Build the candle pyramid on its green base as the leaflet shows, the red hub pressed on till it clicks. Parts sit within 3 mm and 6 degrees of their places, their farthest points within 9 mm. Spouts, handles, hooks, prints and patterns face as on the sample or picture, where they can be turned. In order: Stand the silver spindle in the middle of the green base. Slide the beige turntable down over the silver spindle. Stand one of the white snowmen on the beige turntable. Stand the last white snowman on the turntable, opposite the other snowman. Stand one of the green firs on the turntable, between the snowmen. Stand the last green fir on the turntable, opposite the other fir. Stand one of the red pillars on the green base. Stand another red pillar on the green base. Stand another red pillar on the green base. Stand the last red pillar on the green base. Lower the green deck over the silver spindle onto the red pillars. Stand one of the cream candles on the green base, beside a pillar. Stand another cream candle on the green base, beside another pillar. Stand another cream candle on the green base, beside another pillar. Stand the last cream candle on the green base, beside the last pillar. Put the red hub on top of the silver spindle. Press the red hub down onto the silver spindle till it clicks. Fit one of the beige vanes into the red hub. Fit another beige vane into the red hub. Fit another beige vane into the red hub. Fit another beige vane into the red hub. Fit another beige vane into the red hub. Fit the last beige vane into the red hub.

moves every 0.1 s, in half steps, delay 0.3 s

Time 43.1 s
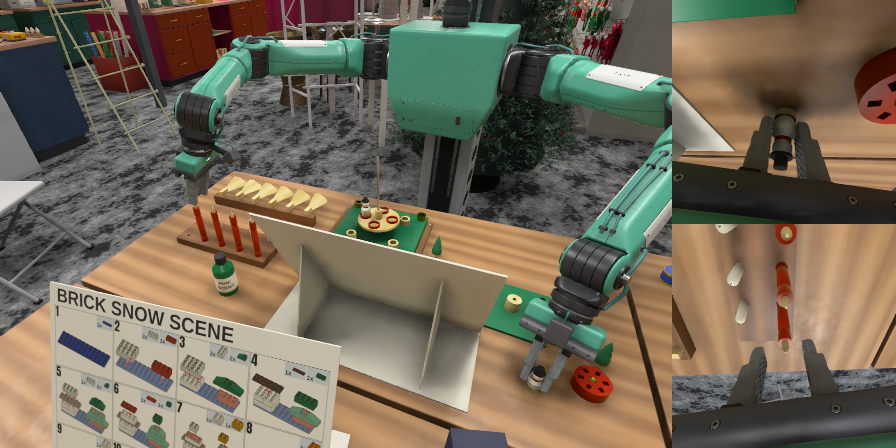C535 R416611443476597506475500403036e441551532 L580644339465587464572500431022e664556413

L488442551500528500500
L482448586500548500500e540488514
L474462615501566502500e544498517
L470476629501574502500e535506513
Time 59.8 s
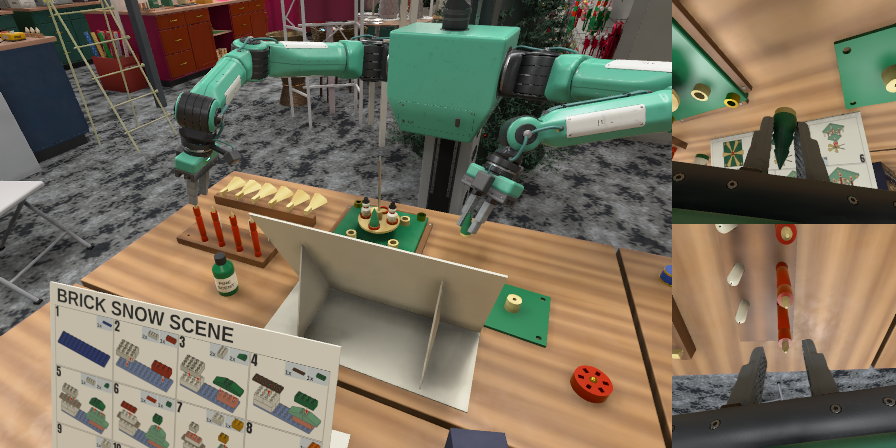C535 R416611443476597506475500403036e441551532 L565618420457587474550499414021e678550419

L427510612500498500500e349502469
L422512608e341508479
L418514598500498500500e338514493
L419518574500496500500e358520502
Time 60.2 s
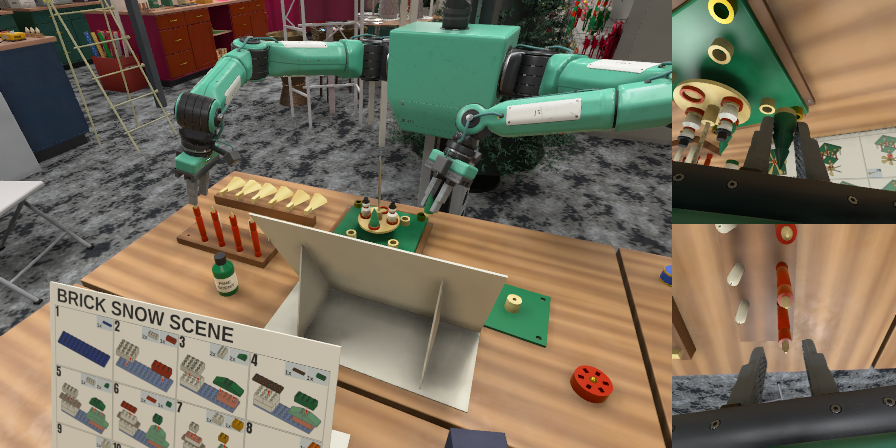C535 R416611443476597506475500403036e441551532 L550620444457587474551500414021e650549411

L427520545501496502500e389520513
L449516514501496502500
L474512493
L490502488
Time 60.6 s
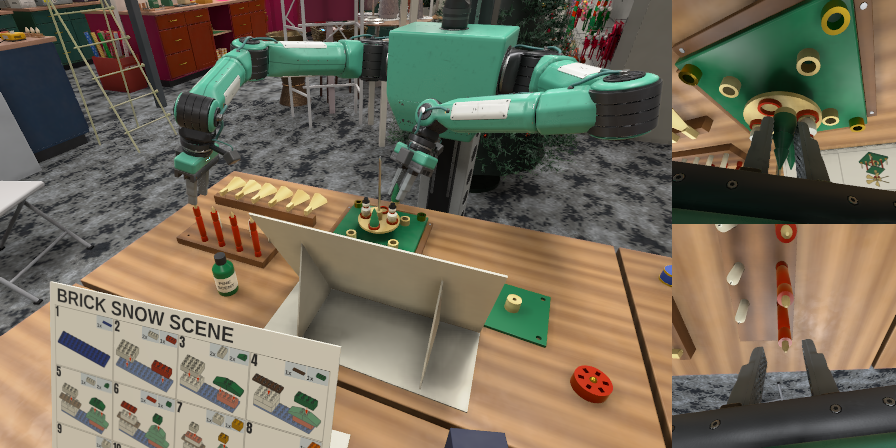C535 R416611443476597506475500403036e441551532 L535623459458587473553499415021e625551411

hold
hold
hold
hold
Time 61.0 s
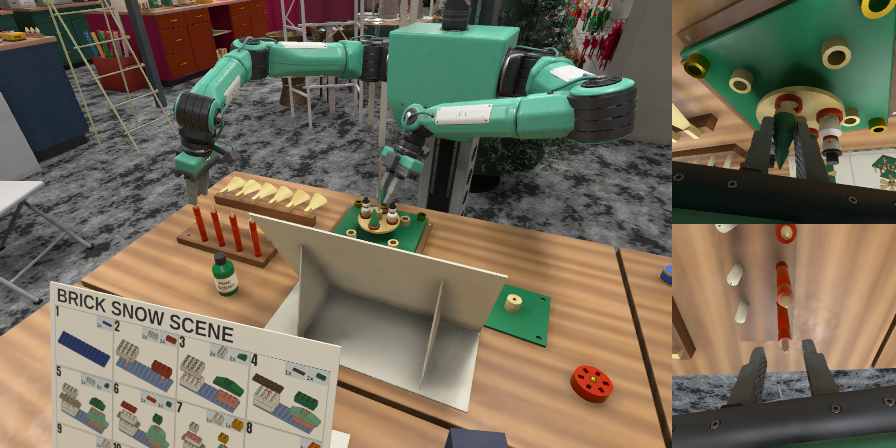C535 R416611443476597506475500403036e441551532 L529626458458587473554500416021e617553412

hold
L504498499
hold
hold
hold
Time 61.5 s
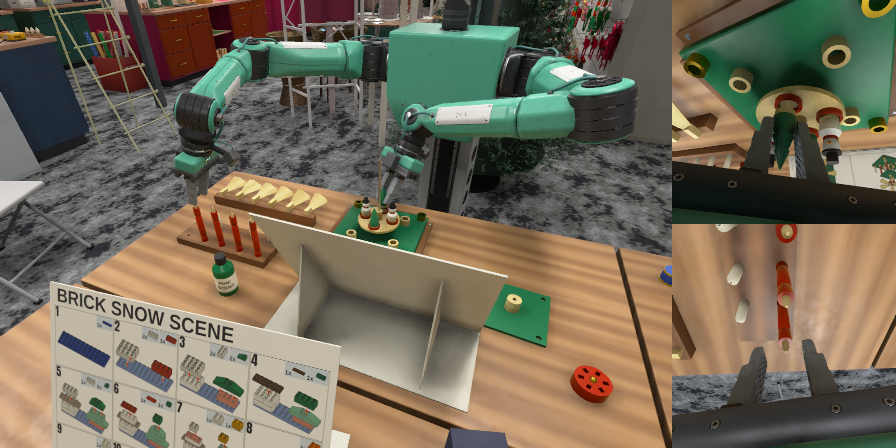C535 R416611443476597506475500403036e441551532 L529626458458587473554500416021e617553412

L503504501498498501500
L503508498
L503512498
L502512499
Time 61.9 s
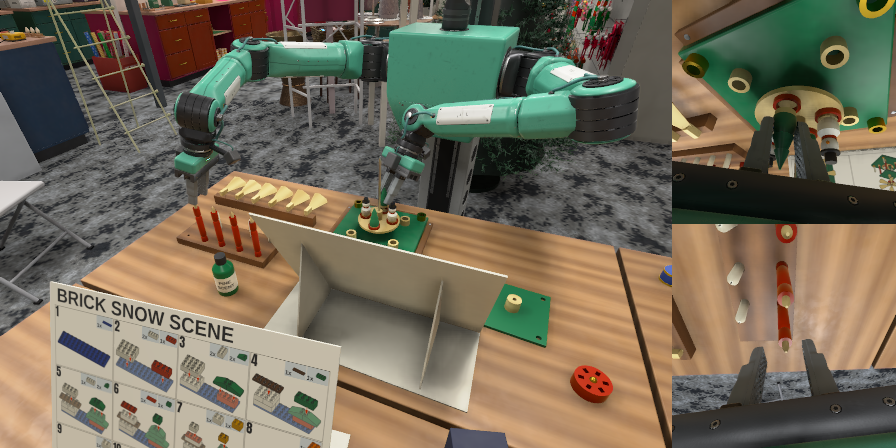C535 R416611443476597506475500403036e441551532 L529626458458586472555500416021e617553412

L503512501
L503512501
hold
hold
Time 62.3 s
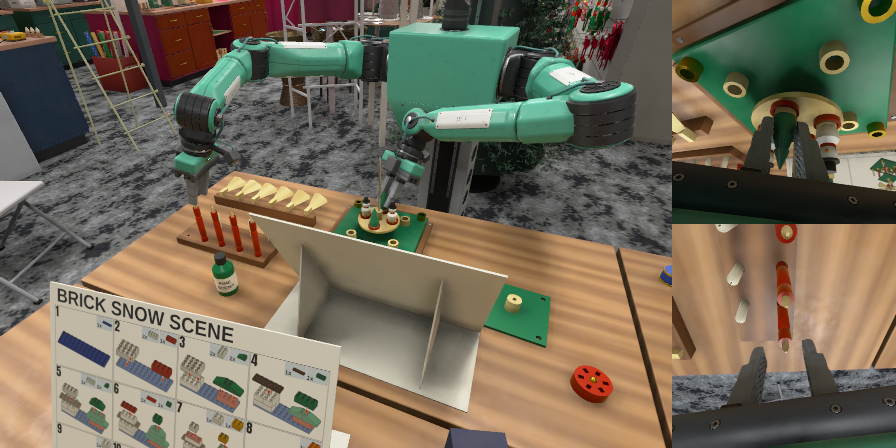C535 R416611443476597506475500403036e441551532 L529629457458586472555500417021e617555412

hold
L501500502
R498512501
R491538504
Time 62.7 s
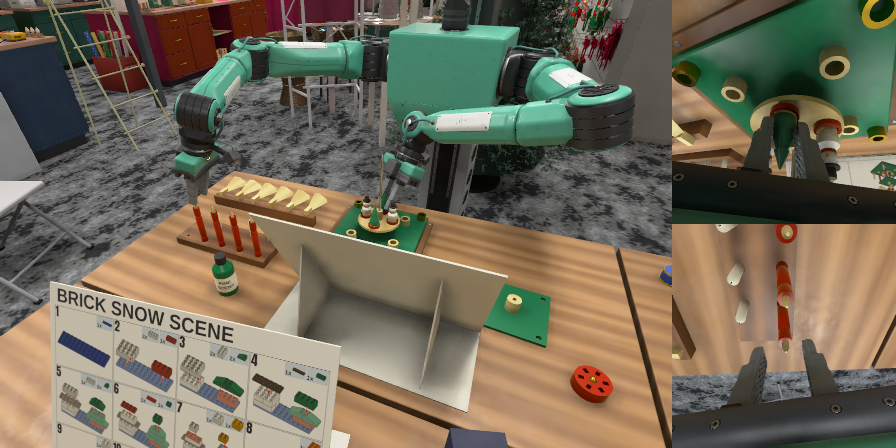C535 R416611443476597506475500403036e441551532 L530630457458586472555500417021e617556411

R486556504
R486554504
R492538503 L501498502500498500500
R497518502 L501498502500492500500
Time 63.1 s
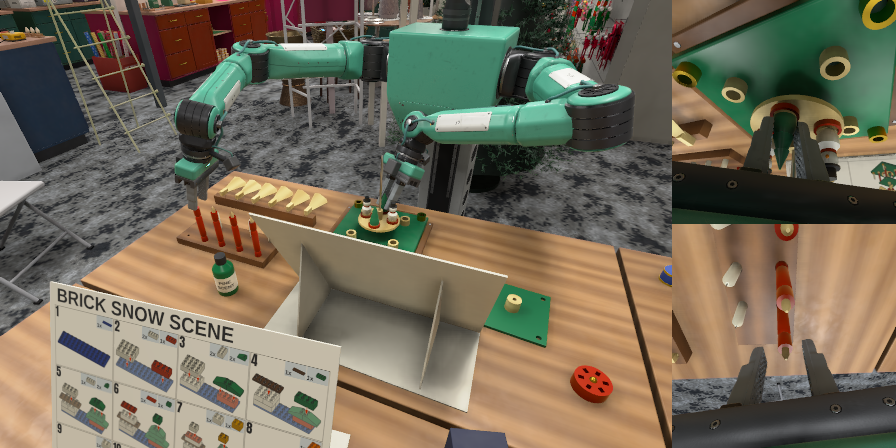C535 R414618443476597506475500403036e441555532 L529630458458586472555500417021e617556412

R501504502501500502464 L501498502500492500512
hold
R503498501500500500500
hold
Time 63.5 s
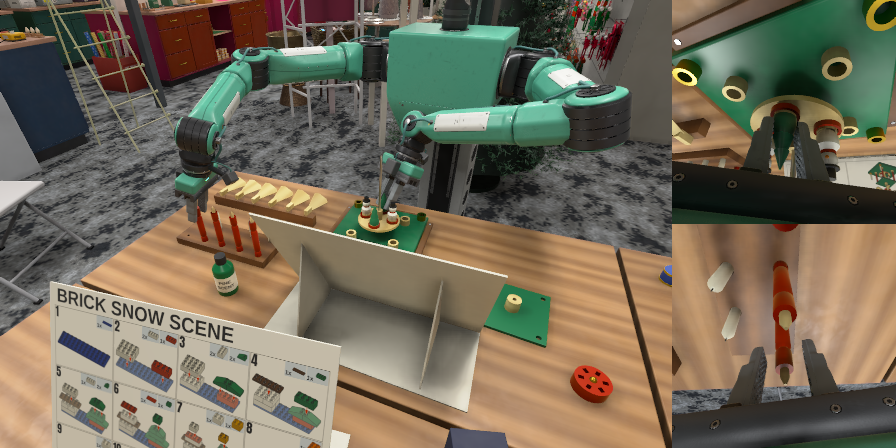C535 R412624443476597506475500403034e441558531 L529630458459586471558500418021e616557412

hold
hold
R501482502 L505492504
R501454502 L512478507
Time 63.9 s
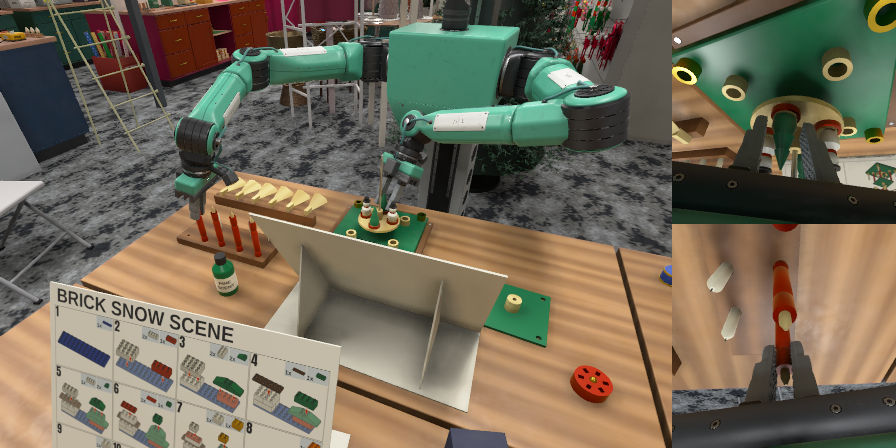C535 R412624443476597506475500403014e441558531 L529630458459586470558500419033e616557412

R508422505 L520462513
R517400508500502500500 L526448519e511464502
R525386512500504500500 L536444508502500499500e532460498
R533382514500506500500 L547448484506500494500e562460496
R553394508500506500500 L558464450510500489500
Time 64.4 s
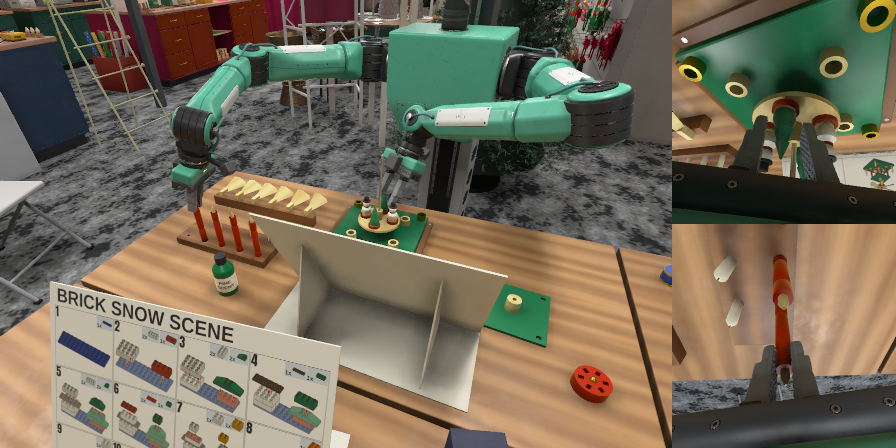C535 R413613444476597506475500403014e441551533 L532625460459586470558500419033e617552412

R583418499500506500500 L570486416512500485500
R608444490 L577502395512498482521
R626470485501504502500 L579514387512500482500e625506509
R631490482 L579520387512500482500e614510514
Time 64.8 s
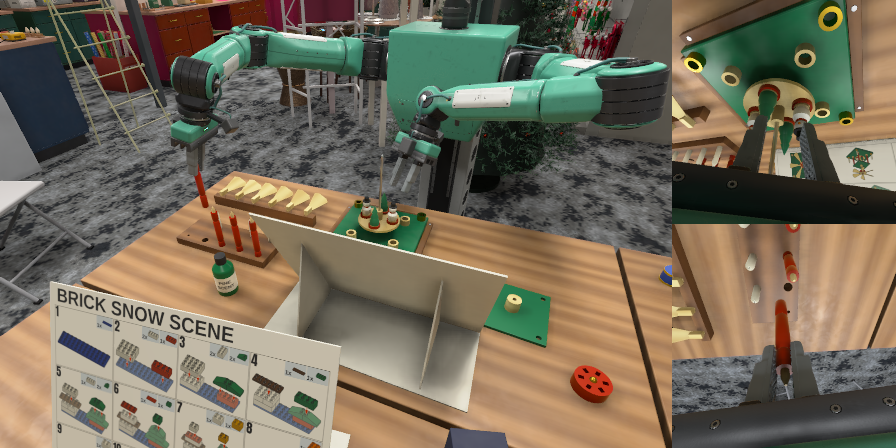C535 R419592446476597507472500404014e441543535 L540616456463589473558500419033e629546411

R631502482 L578522385512500482500e595514517
R630510480501502497500 L577524388512500482500e576518517
R631516477 L574526387511500483500e560516516
R631522477 L576528386510500482500e544516512
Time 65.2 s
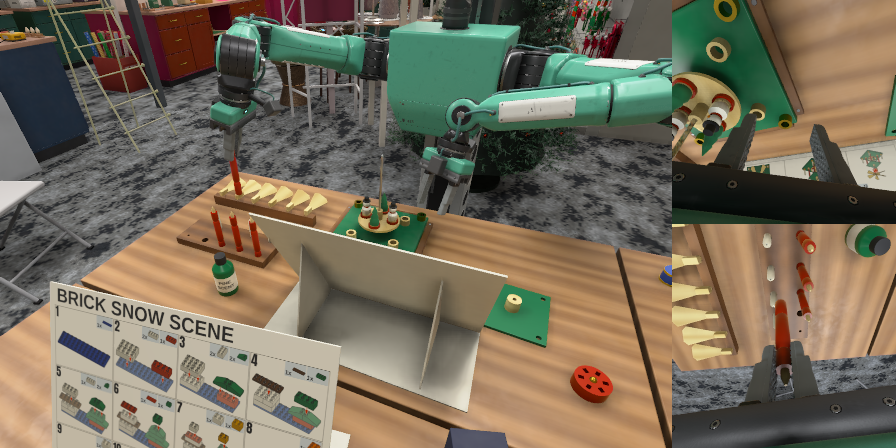C535 R448585442475596508469500405014e446537529 L559619429476596483559500419054e662548413

R629524478 L576526386510500482500e530512509
R627528479499502498500 L572526394511500483500
R627528479 L565524403510500486500
R627532482e557506434 L553520420507500488500
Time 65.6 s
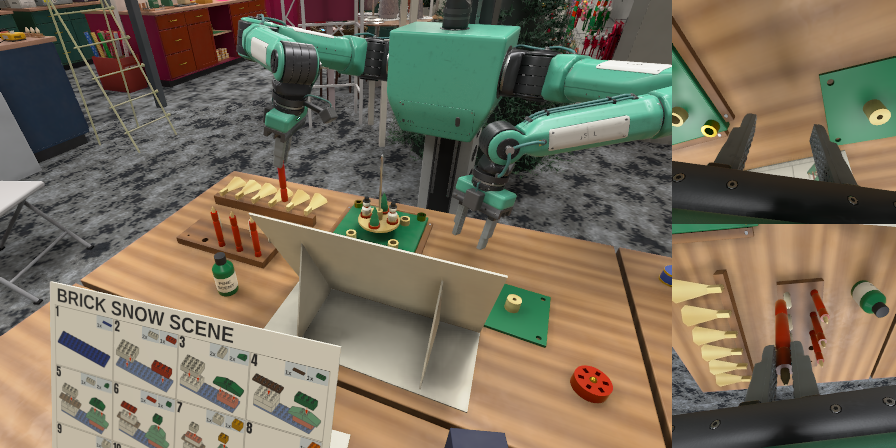C535 R472588438476597508468500405014e451537520 L572624408487599491558500419054e671551416

R626536485500502500500 L538516444503500491500
R622542490 L521508470501500494500
R619550492499502498500 L508502490501500497500
R605552496499504498500 L500498500
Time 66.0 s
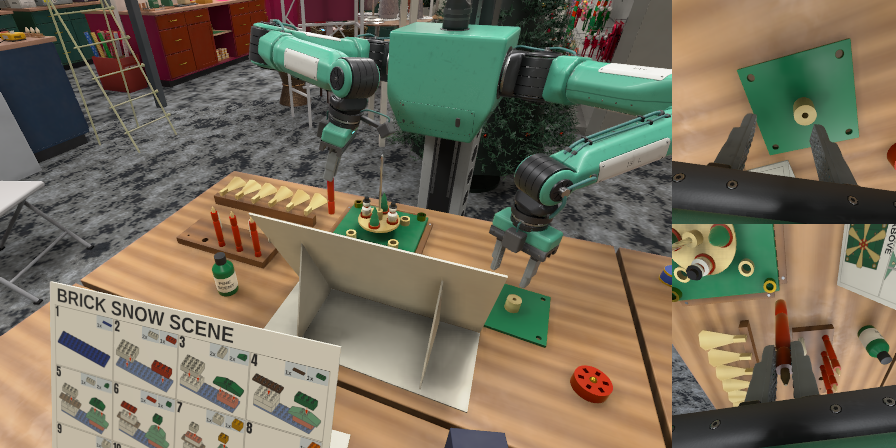C535 R499595433476597509467500405014e462539507 L586630386497600499559501419054e674554417

R586552504
R558544508499502498500
R533532510499502498500
R514518507
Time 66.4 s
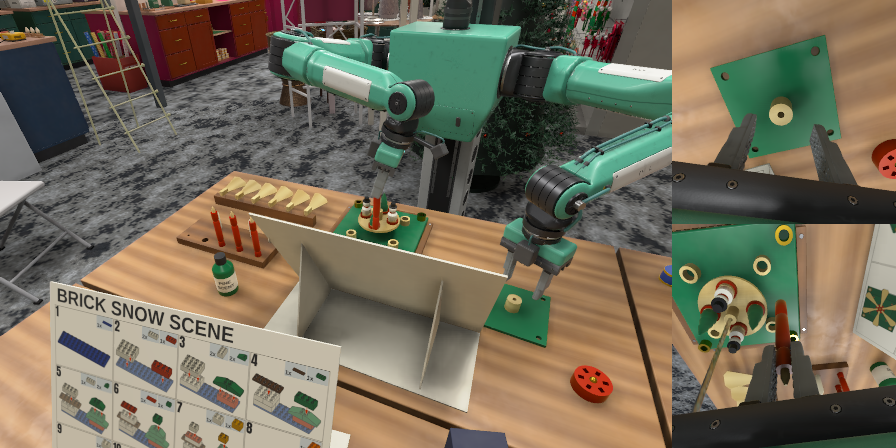C535 R524605430476597509465500406014e475544494 L589631382499600500559501419054e674554417

hold
hold
R499498503
hold
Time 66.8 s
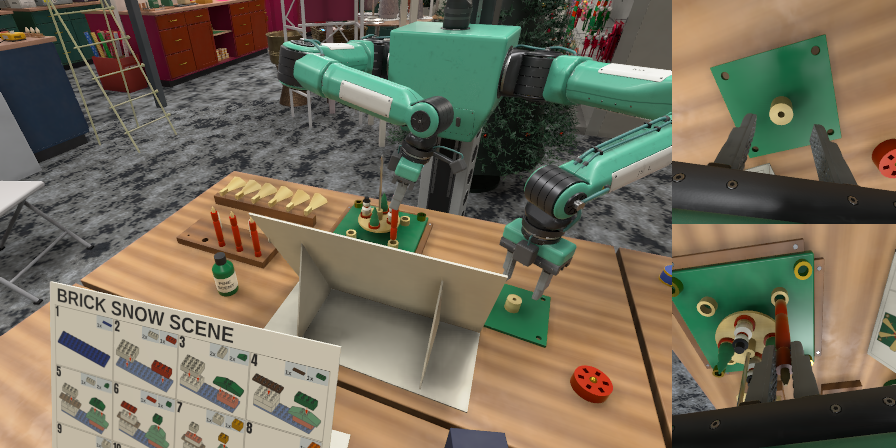C535 R533613432477597509464500407014e479548491 L589631382500600500559500419054e674554417

hold
hold
L498496504
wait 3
R499502503499500503500
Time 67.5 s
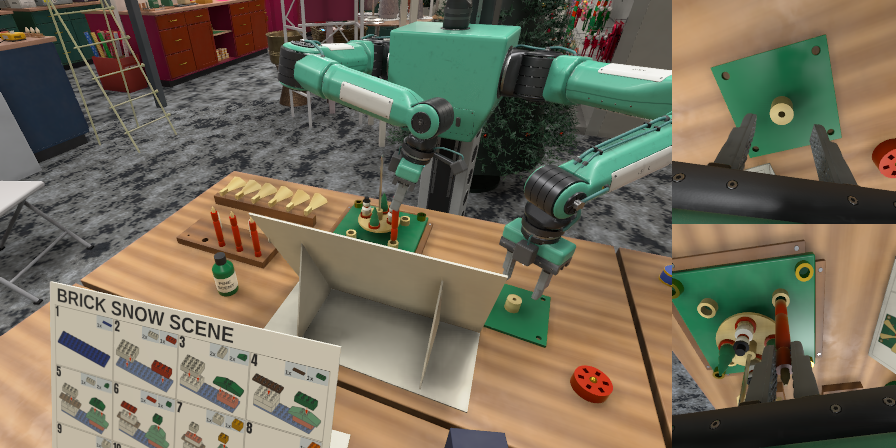C535 R533613432477597509464500407014e479548491 L589631382499600500559500419054e674554417

R500508500
R501512502 L499498503
R499514503
R499516503
R499514503
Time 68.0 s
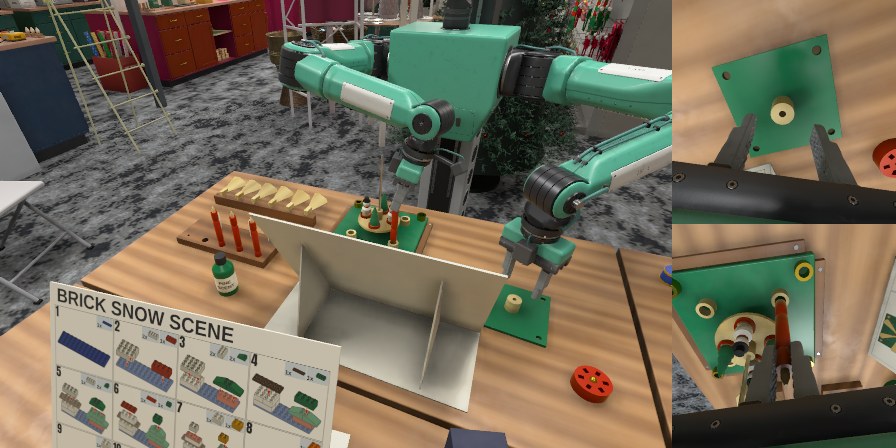C535 R533614431476597509464500407014e480548490 L589631382499600500559500419054e674554417

R499510503
L498498501
hold
R499506503
